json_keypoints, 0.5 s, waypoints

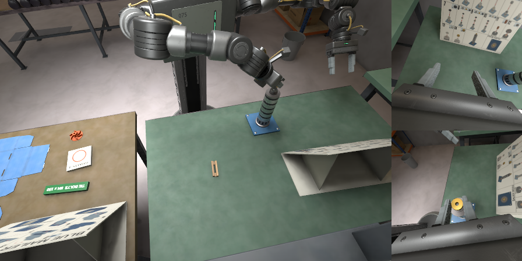R 477 209 267, -14 70 -71, 98 19 0, 27. L 460 552 215, 70 -12 -70, -17 -99 0, 76. Base. Camera 961 -241 790, -57 13 -81, 29 95 -5
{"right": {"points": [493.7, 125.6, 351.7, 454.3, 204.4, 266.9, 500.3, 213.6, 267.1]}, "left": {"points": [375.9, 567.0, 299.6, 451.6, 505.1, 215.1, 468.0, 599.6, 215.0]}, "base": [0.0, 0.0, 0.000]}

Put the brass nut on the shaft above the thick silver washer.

{"right": {"points": [491.6, 127.4, 345.7, 465.5, 209.2, 261.3, 485.2, 213.2, 261.4]}, "left": {"points": [375.9, 566.2, 300.2, 451.6, 504.4, 215.6, 468.0, 598.8, 215.6]}}
